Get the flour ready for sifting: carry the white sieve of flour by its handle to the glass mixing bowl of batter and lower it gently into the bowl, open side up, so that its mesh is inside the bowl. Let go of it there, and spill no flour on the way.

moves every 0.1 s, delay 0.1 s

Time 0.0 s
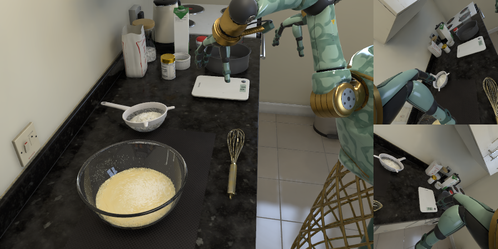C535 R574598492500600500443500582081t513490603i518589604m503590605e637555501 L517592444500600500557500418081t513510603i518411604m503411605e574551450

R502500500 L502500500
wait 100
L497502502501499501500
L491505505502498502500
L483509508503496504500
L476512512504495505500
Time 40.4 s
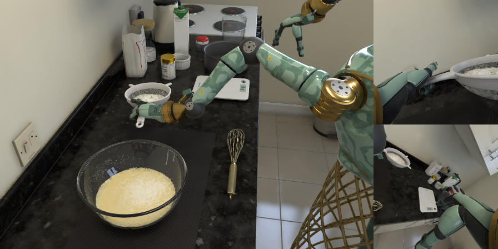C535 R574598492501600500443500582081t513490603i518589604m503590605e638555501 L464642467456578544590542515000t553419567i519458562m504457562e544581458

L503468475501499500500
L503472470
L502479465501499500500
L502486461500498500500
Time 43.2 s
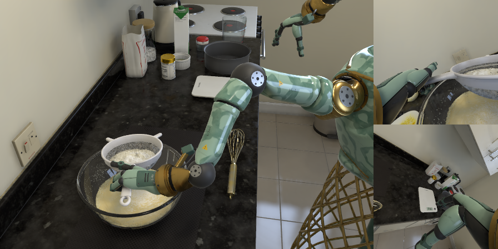C535 R574598492501600500443500582081t513490603i518589604m503590605e638555502 L465637389454582533589542518000t553419567i519458562m504457562e534580410

hold
hold
hold
L502502502
L502505504
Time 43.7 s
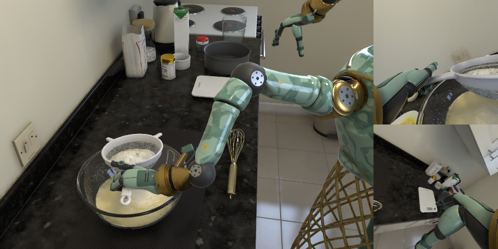C535 R574598492500600500443500582081t513490603i518589604m503590605e638555502 L465638389454582533589542518000t553419567i519458562m504457562e534580410

L502507504
L502507503501500501500
L502506502
L502504501
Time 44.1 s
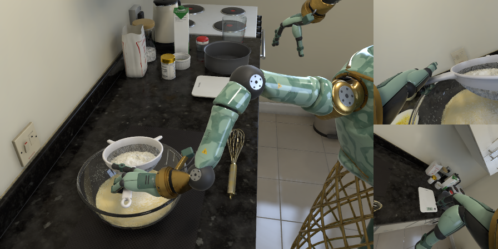C535 R574598492501600500443500582081t513490603i518589604m503590605e638555502 L465641391453582533588543518000t553419567i519458562m504457562e533582410

L502504500500500500500
L503504500
L503505500500500500500
L502506499499500500500
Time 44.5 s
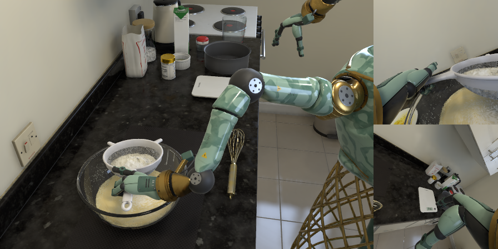C535 R574598492500600500443500582081t513490603i518589604m503590605e638555502 L465644391453582533588543518000t553419567i519458562m504457562e533583409

L502507499498500500500
L503507499498500500500
L503507499498500499500
L502507499498500499500
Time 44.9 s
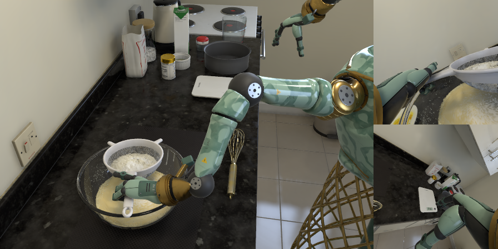C535 R574598492500600500443500582081t513490603i518589604m503590605e638555502 L465647390453583530589543517000t553419567i519458561m504457562e532585408

L502507499498500500500
L503507499497500500500
L503506499
L502505499498500500500
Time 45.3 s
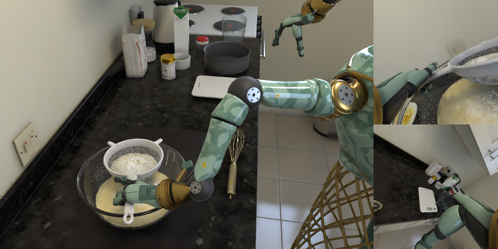C535 R574598492500600500443500582081t513490603i518589604m503590605e638555502 L465651389454585527589544515000t553419567i519458561m504457562e532587407

L502503499
hold
hold
hold
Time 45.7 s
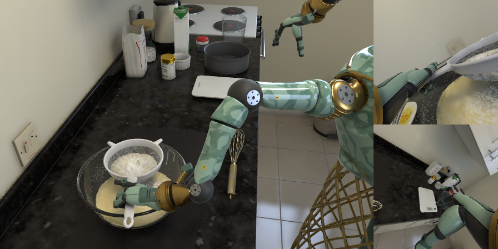C535 R574598492500600500443500582081t513490603i518589604m503590605e638555502 L465652389454585526589544515000t553419566i519458561m504457562e532588407

hold
hold
Li500499502m500500503
Li500494514m500497515
Li500485523m500485525
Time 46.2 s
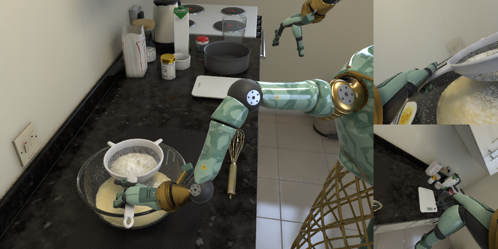C535 R574598492500600500443500582081t513490603i518589604m503590605e638555502 L465652389454585526589544515000t553419566i519457564m504457566e532588407

Lt501500500i501479522m500477526
Lm500476517
Li501487506
Li500493503m500492502
